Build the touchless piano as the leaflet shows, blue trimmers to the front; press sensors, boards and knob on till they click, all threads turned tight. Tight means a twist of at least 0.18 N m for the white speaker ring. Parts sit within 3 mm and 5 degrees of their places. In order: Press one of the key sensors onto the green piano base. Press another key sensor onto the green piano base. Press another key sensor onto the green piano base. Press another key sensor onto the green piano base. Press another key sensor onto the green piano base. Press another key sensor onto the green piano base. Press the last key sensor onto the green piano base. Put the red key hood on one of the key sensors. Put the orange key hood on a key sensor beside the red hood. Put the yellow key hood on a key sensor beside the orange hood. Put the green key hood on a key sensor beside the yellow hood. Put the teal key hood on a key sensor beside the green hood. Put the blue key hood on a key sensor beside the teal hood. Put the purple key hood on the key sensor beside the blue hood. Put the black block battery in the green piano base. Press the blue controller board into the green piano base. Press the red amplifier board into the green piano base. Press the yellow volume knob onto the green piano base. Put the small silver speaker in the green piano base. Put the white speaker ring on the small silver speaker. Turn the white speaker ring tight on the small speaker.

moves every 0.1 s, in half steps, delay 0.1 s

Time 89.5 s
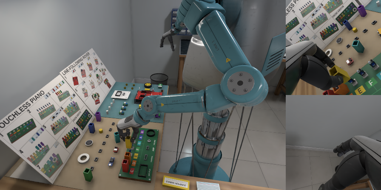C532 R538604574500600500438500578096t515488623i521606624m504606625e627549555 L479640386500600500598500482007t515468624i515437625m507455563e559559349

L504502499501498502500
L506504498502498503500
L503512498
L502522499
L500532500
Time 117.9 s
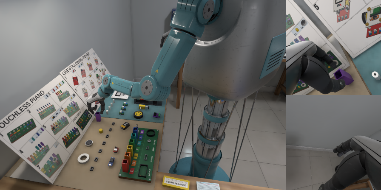C532 R538604574500600500438500578096t515488623i521606624m504606625e627549555 L431655451500600500600500494019t515477624i516429625m506457574e506588399

hold
hold
L500500500
Lt500496500i500504500
hold
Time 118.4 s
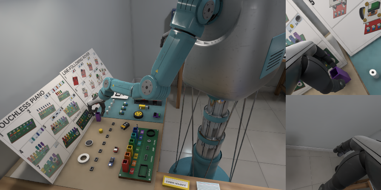C532 R538604574500600500438500578096t515488623i521606624m504606625e627549555 L431657451500600500600500494018t515476624i516430625m506457574e506588400

Lt500496500
Lt499497500i499504500
Lt499497500
Lt500497500i500504500
Lt500497500i500505500
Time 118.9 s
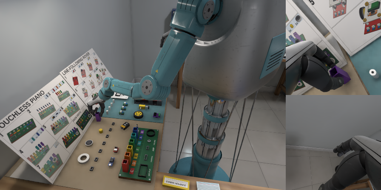C532 R538604574500600500438500578096t515488623i521606624m504606625e627549555 L431657451500600500600500494009t515471624i515435625m507457574e506588400

Lt500497500
Lt500499500i500502500
Lt501495498i501505498m500500498
Lt501490497i502509497m500500497
Lm500500497
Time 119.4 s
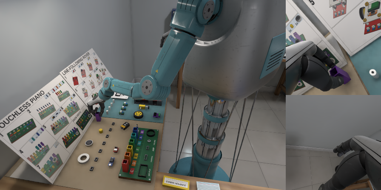C532 R538604574500600500438500578096t515488623i521606624m504606625e627549555 L431657451500600500600500494007t515470624i516438625m507456573e506588400

Lt501490497i501509497m500500497
Lm500500497
Lm500500497
Lm500500497
hold
L502492499t501491498m500500497
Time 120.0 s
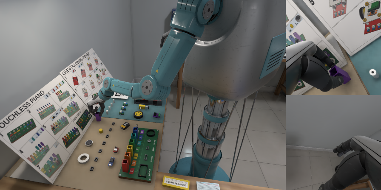C532 R538604574500600500438500578096t515488623i521606624m504606625e627549555 L431657451500600500600500494007t515469624i515438625m507456568e506588400

L506480498
L525470486500502500500m500500497
L557470472500504500500
L582470459500506500500
L597472452500506500500m500499499
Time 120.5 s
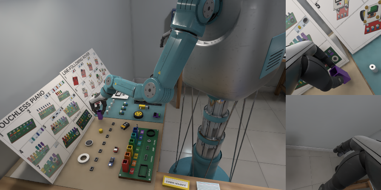C532 R538605574500600500438500578096t515488623i521606624m504606625e627549555 L439651447500600500600500492007t515469624i515438625m507456564e514589388

L602472449500506500500e565486414
L603474450499506498500e566478418
L603474450499506498500e571470424
L603474450502506499500e574464429
L600474450502506499500
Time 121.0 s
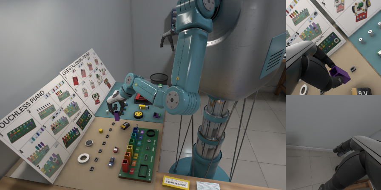C532 R538604574500600500438500578096t515488623i521606624m504606625e627549555 L466643433500600500599500486007t515469624i515438625m507455563e533582367

L594478452499506498500
L578488461499504498500
L554500475
L528506487
hold
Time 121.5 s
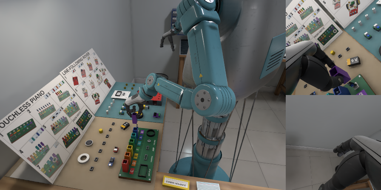C532 R538604574500600500438500578096t515488623i521606624m504606625e627549555 L485640424500600500599500483007t515469624i515438625m507455563e547574358

hold
hold
L503502500500500503500
L506504501500500507500
L504512499
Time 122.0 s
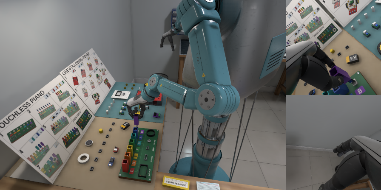C532 R538604574500600500438500578096t515488623i521606624m504606625e627549555 L486641423498600500599502483007t515469624i515438625m507455563e549574358

L502522499
L500532500
L500538500e497510510
L500540500
L500538500
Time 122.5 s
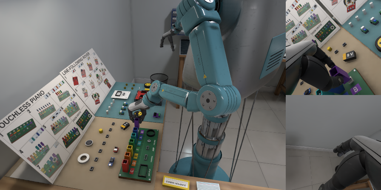C532 R538605574500600500438500578096t515488623i521606624m504606625e627550555 L486649423497600500599503483008t515469624i515438625m507455563e550576361

L500532500
L500522500
L500510500
hold
hold
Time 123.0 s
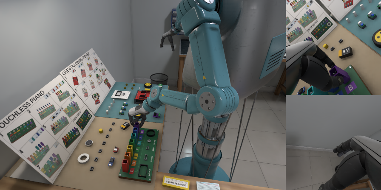C532 R538604574500600500438500578096t515488623i521606624m504606625e627550555 L486654423497600500599503483008t515469624i515438625m507455563e550578363

Lt501495499i501505499
L500498500t500501500i500501500
Li500499500
Lt500502500i500499500
L500498500t500502500i500498500
L500494500t500502500i500497500
L500480500t500504500i500494500m500502503
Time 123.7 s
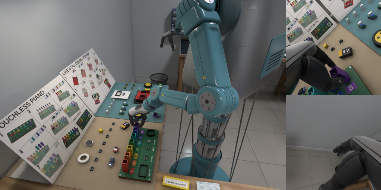C532 R538604574500600500438500578096t515488623i521606624m504606625e627550555 L487653423497600500599503483012t515473624i515435625m507455563e550578362

L500462500t500504500m500502507
L495436504500502500500i500496500m499501508
L486428511500508500500t500502500m499500506e467480472
L463474528499530498500m500500502
L441532544499552496500t501503500i500497500m500500502
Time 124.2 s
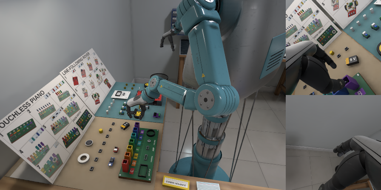C532 R538604574500600500438500578096t515488623i521606624m504606625e627549555 L483641426497600500596503474018t515477624i515429625m506457572e542574357

L430562550499558496500
L434564545499554496500t500502500m500499502
L454550529500536497500
L476536515502516499500
L492520506m500500501
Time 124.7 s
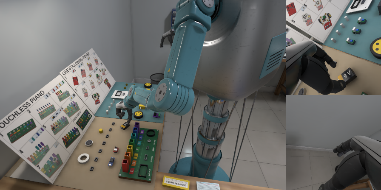C532 R538605574500600500438500578096t515488623i521606624m504606625e627549555 L470655435500600500580500440022t515479624i515426625m506456574e517574361

L497506502500502500500
L500502500
hold
hold
hold
L500506500501498502500
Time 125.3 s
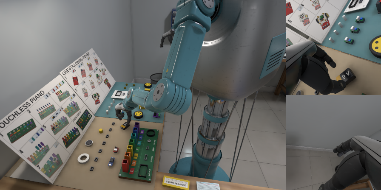C532 R538604574500600500438500578096t515488623i521606624m504606625e627549555 L469656436500600500579500439022t515479624i515426625m506457574e516574362

L501516502
L501526502500498500500
L501532502
L500530500
L500522500
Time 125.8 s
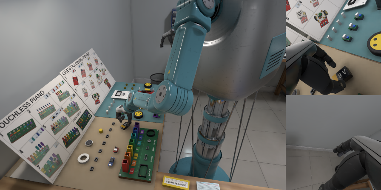C532 R538604574500600500438500578096t515488623i521606624m504606625e627549555 L470662436500600500580500440022t515479624i515426625m506457574e518578365

hold
hold
L500500500
Lt500496500i500504500
hold
Lt500496500i500504500
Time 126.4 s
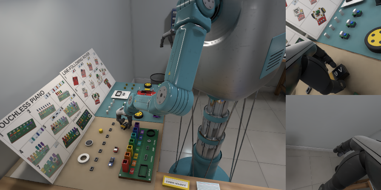C532 R538604574500600500438500578096t515488623i521606624m504606625e627549555 L470664436500600500580500440020t515477624i515428625m506457574e519578366

Lt500497500i500504500
Lt500497500i500504500
Lt500497500i500504500
Lt500497500i500505500
Lt500501500i500505500
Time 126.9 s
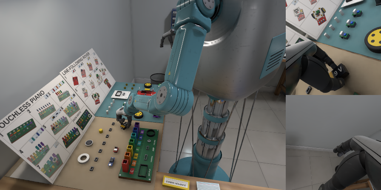C532 R538604574500600500438500578096t515488623i521606624m504606625e627549555 L470664436500600500580500440013t515473624i516434626m506457574e519578366

Lt500499500i500502500
Lt500494499i500505498m500500498
Lt501489497i501508497m500500497
Lt501489497i501509497m500500497
Lt501489497i502510497m500500497
L500500500m500500497
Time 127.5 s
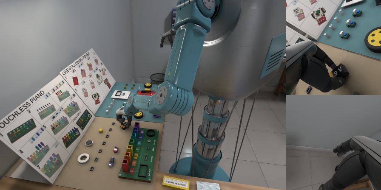C532 R538604574500600500438500578096t515488623i521606624m504606625e627549555 L470664436500600500580500440011t516472624i515436625m506457571e519578366

Lt500490498m500500497
Lm500500497
hold
L500492500m500500497
L500476500
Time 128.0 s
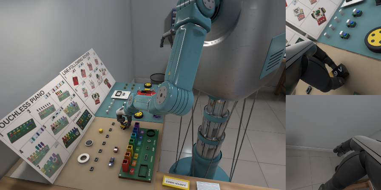C532 R538604574500600500438500578096t515488623i521606624m504606625e627549555 L470664436500600500580500440011t515472624i516436625m507456567e519578366

L501450494m500500497
L505420486e484452455
L513416460500494500500
L526438428500486500500t502489498m500499499
L536466401500478500500
